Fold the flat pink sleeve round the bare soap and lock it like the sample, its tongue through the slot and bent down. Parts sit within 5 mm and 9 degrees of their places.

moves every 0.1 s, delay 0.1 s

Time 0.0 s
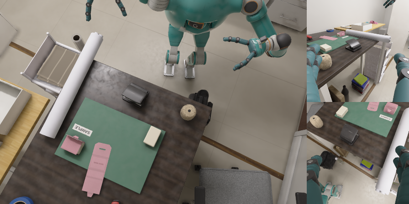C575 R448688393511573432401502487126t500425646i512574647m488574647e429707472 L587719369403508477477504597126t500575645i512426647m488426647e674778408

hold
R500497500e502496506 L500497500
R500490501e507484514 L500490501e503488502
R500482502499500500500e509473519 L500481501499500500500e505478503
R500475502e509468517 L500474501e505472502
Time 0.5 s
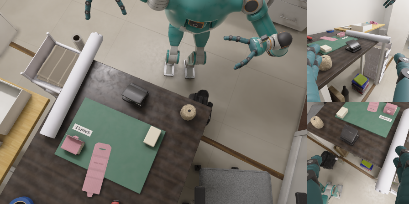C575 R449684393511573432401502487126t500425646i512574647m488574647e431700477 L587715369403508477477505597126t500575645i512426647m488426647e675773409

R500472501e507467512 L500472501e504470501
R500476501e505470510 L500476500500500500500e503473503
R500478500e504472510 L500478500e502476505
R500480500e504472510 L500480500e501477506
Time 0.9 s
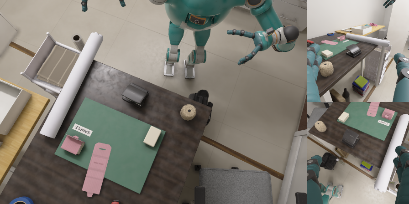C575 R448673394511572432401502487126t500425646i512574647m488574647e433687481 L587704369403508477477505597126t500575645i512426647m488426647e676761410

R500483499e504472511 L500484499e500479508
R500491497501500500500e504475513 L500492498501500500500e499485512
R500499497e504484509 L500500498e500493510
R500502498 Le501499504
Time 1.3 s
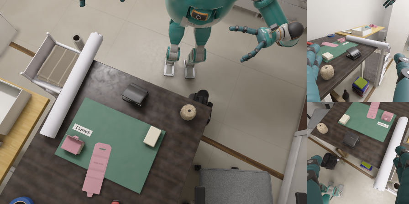C575 R448668393511573432401502486126t500425646i512574647m488574647e435677486 L587699369403508477478504597126t500575645i512426647m488426647e676754414

hold
hold
hold
R507506490500501500500t500506500i500494500m500494500e493504489 L500503493502496498500t500493500i500507500m500507500
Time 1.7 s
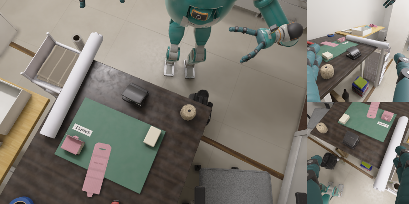C575 R448669393511573432401502486126t500425646i512574647m488574647e435677486 L587700369403508477477504597126t500575645i512426647m488426647e676755414

R514513477t500512500i500488500m500488500e487507477 L499508485505492495500t500488500i500512500m500512500
R520519466500502501500e486504470 L498512477507489493500t500488500i500512500m500512500
R523522461500503501500t500510499i500490499m500490499e490498470 L497514473508488492500t500490500i500511500m500511500
R525523459500503501500t500507500i500489500m500489500 L497515471508487491500t500493500i500511500m500511500
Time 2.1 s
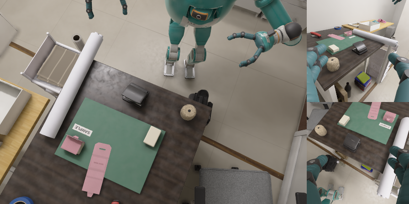C575 R456676380508573432401501490107t500437646i512561647m488561647e430678474 L586705360408519465464498593105t500562646i512439647m488439647e680748412

R525525459500502501500t500506500i500489500m500489500 L498516471509486491500t500495500i500510500m500510500
R525524459499502501500t500505500i500495500m500495500 L498516471509486491500t500495500i500504500m500504500
R525524459499503501500t500506500i500496500m500496500 L497516471509486491500t500494500i500504500m500504500
R525524459499503501500t500498500 L496516470508486490500t500501500
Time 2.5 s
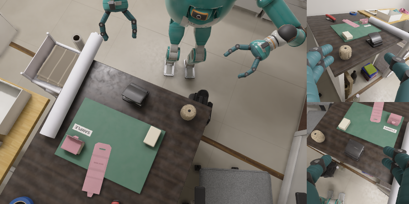C575 R467686362504573432400499493090t500445646i512552647m488552647e428676458 L585712347421536451445492583090t500555646i512448647m488448647e680739405

R525524459500502501500t500507501i500490500m500490500 L497516470508486490500t500493501i500510500m500510500
R525524459500502501500t500503500i500499500m500499500 L497516471509486491500t500497500i500501500m500501500e484487475
R525524458499503501500t500506500i500497500m500497500 L496516471509486491500t500493500i500504500m500504500
R524524458499503501500t500501499i500504500m500504500 L496516471508486491500t500500499i500496500m500496500
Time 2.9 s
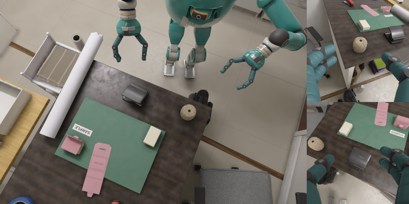C575 R477697344500573432400498497082t500449646i512548647m488548647e428681433 L584720334438553442428491569081t500551646i512452647m488452647e674733395

R525524459499502501500 L496515470508486491500
R525524459500502502500 L497516470509486491500
R525524459500503502500 L496516470509486491500
R525524459499503501500 L496516471508486491500
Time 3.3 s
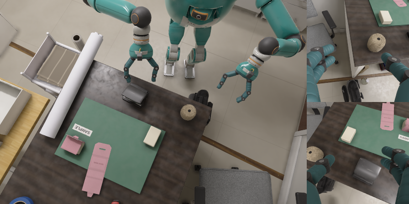C575 R488707326496573432400495501084t500449645i512550647m488550647e436689410 L583727320459568439414494551084t500552646i512450647m488450647e664727384

R525524459499503501500 L496515472507487491500
R525523459499502501500 L497512476506489492500
R525523459499502501500 L498509482505492494500
R525524459499503501500 L499505490503495497500
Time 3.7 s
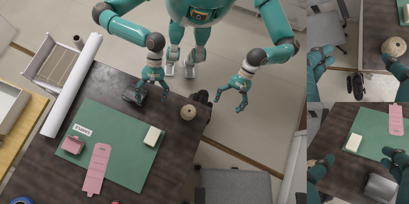C575 R498717308493573432400494504084t500449645i512550647m488550647e448696393 L582733310477577441407500537085t500552646i512450647m488450647e653723377

R526525459500503501500
R525524459500502502500
R525524459499502502500e540507475
R525524459499503501500e542504478
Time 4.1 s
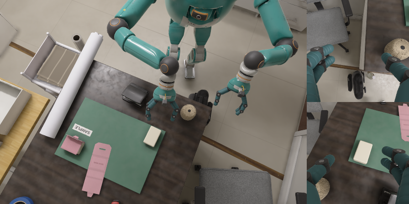C575 R509728290488573433401491508084t500449645i512550647m488550647e464701381 L582733309478578441406500535085t500552646i512450647m488450647e652722377

R524522460
R520520466499502501500
R515515474
R508508486
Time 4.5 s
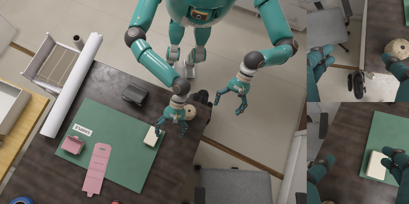C575 R517737275485572433401490512084t500449645i512550647m488550647e482703374 L583733309478578441406500535085t500552646i512450647m488450647e652722377

hold
R499499500
hold
hold
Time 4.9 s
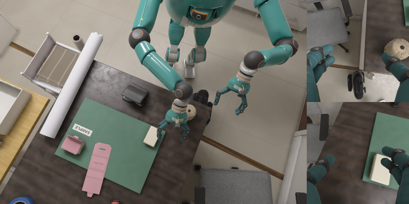C575 R518737274485572432401490511084t500449645i512550647m488550647e483704373 L582733309478578441406500535085t500552646i512450647m488450647e652722377

B501498499
R500500500 B503493498
B504488497
B506483497
L499500500 B508478496
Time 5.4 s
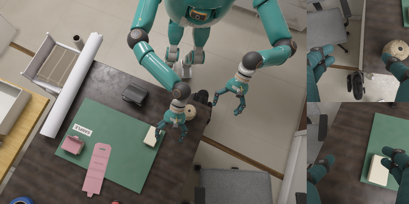C575 R513737273485572432401490512084t500449645i512550647m488550647e478704373 L578733308478578441407500536085t500552646i512450647m488450647e647722375

B510474494
B511471493
B512468493
B512465492
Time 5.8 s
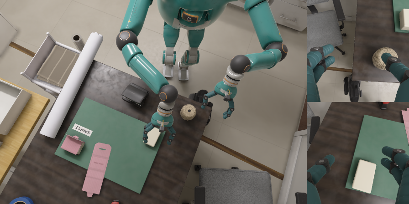C575 R498737270484572433401490514084t500449645i512550647m488550647e464704370 L564733304477578442407500537085t500552646i512450647m488450647e633722369

B513464492
B514463491
B514462491
B514462491
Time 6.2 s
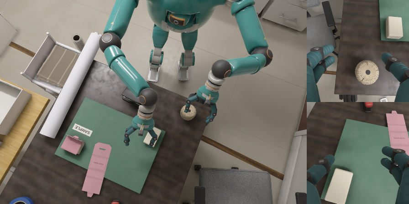C575 R477737266482572433402491516084t500449645i512550647m488550647e445704367 L544733298475578442408500540085t500552646i512450647m488450647e614722362

B513464492
B512465492
B512467493
B511470493
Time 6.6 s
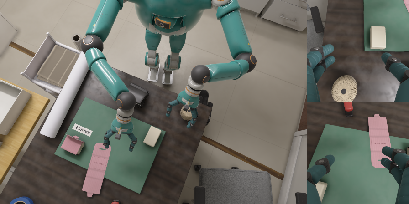C575 R457737263480572433402491519084t500449645i512550647m488550647e427704365 L524733294474578443409500542085t500552646i512450647m488450647e596722355

B510474494
B508478495
B506483496
B505487497
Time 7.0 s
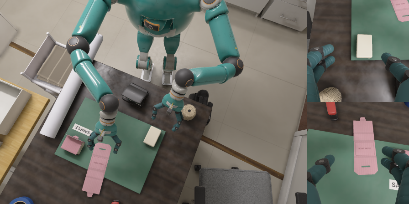C575 R442737261479572434403491520084t500449645i512550647m488550647e416704363 L510733291473578443410500543085t500552646i512450647m488450647e584722351

B503492498
hold
hold
hold
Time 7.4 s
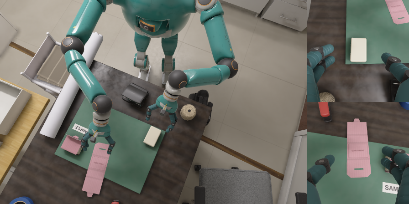C575 R438737261479572434403491521084t500449645i512550647m488550647e413704363 L506733290473578444410500544085t500552646i512450647m488450647e582722351

L498509497
L495519494
L494527492
L494530491500499500500
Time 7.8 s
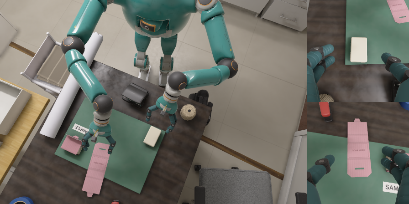C575 R438737261479572434403491521084t500449645i512550647m488550647e413704363 L505738288473578444410500544085t500552646i512450647m488450647e581725351

L494533490
L494532490499499501500
L495527492
L496520494
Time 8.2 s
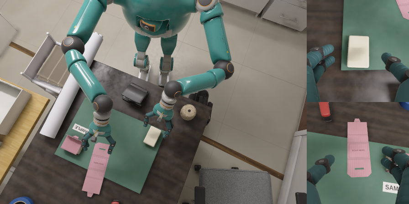C575 R438737261479572434403491521084t500449645i512550647m488550647e413704363 L502752284473578443410500543085t500552646i512450647m488450647e579731352

L497510497
hold
L500500500
hold
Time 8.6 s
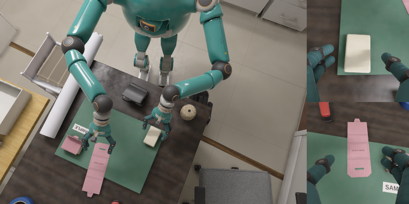C575 R438737261479572434403491521084t500449645i512550647m488550647e413704363 L501756283473577443410500543085t500552646i512450647m488450647e578732353

L500501499
L498507496
L496513493501500499500
L496516493
L496515495
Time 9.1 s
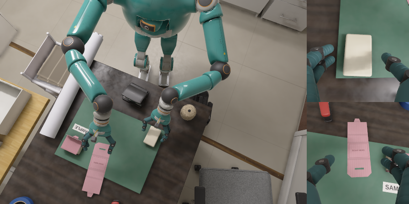C575 R438737261479572434403491521084t500449645i512550647m488550647e413704363 L500760281474578444409500543085t500552646i512450647m488450647e576734352

L498515498
L500513499
L500508500
L500504500
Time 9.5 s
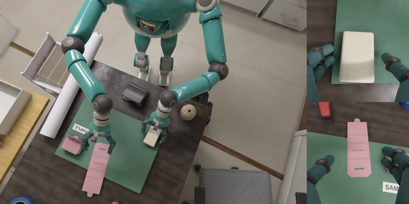C575 R439737261479572434403491521084t500449645i512550647m488550647e413704363 L500766280474578444409500542085t500552646i512450647m488450647e576736353

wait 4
L500499500
hold
hold
hold
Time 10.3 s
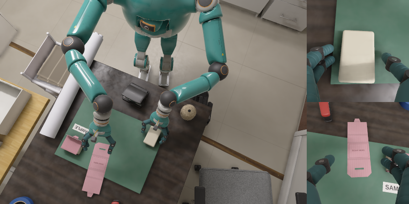C575 R438737261479572434403491521084t500449645i512550647m488550647e413704363 L500766280473578444409500543085t500552646i512450647m488450647e576736353

Lt500493500i500504500m500504500
hold
Li500504500m500504500
Lt500498500i500504500m500504500
L499500500i500504500m500504500
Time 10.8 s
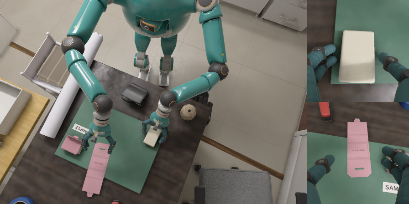C575 R438737261479572434403491521084t500449645i512550647m488550647e413704363 L500766280473578443409500543074t500545646i512454647m488454647e576736353

Lt500505500i500504500m500504500
Li500505500m500505500
Lt500504500i500505500m500505500
Li500505500m500505500
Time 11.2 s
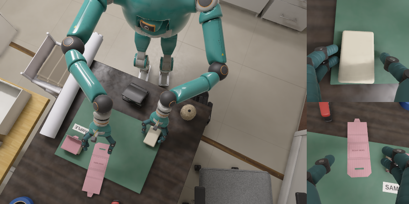C575 R438737261479572434403491521084t500449645i512550647m488550647e413704363 L499766280474578443409500542073t500549646i512459647m488459647e575736353

Li500505500m500505500
Li500505500m500505500
Li500505500m500505500
Li500505500m500505500
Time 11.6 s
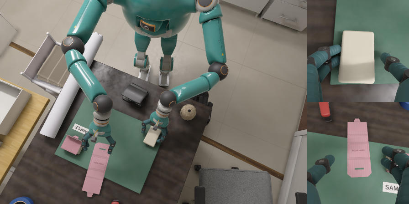C575 R439737261479572434403491521084t500449645i512550647m488550647e413704363 L499766280474578443409500542069t500550646i512464647m488464647e575736353

L500500500i500505500m500505500
Li500505500m500505500
Li500506500m500506500
Li500506500m500506500
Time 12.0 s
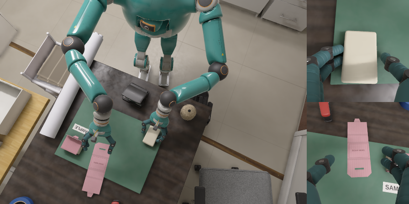C575 R438737261479572434403491521084t500449645i512550647m488550647e413704363 L499766280474578443409500542064t500550646i512469647m488469647e575736353

Li500506500m500506500
L500500500i500501500m500506500
Lm500506500
Lt500498500i500502499m500502499
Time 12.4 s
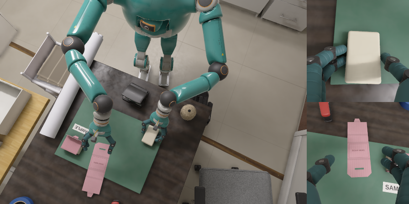C575 R438737261479572434403491521084t500449645i512550647m488550647e413704363 L500766280474578443409500542059t500550646i512472647m488474647e575736353

Lt500494500i500505499m500503499
Lt500490500i500508498m500505498
Lt500487499i500509498m500508498
Lm500509497
Lt500488499i500509498m500510497
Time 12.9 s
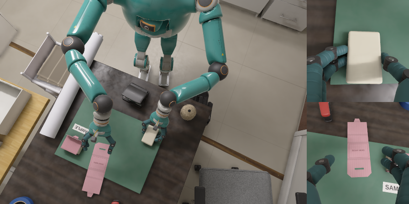C575 R438737261479572434403491521084t500449645i512550647m488550647e413704363 L500766280474578443409500542053t500546645i512475646m488476646e575736353

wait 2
R500513501 L500486500i500509498
R499527502 L500472500500499500500e497490495
R499539503 L500459500
R499543503 L499455501500498500500
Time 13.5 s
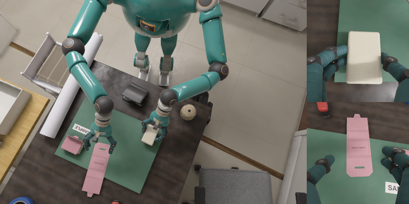C575 R438747261479572434403490521084t500449645i512550647m488550647e412709364 L499756280474578443409500542053t500546645i512475646m488476646e575732351

R500539503500500500500 L500457500
R500530503 L500468500500499500500
R500517501 L501483500500499500500
L500494500
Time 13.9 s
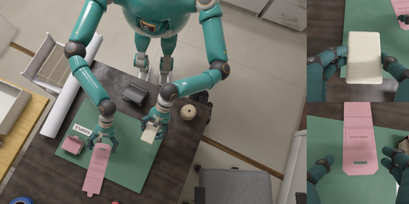C575 R438760262479572434403490521084t500449645i512550647m488550647e412715364 L500742280475578442408500540053t500546645i512475646m488476646e573724349

R500500500
hold
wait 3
R499499500
hold
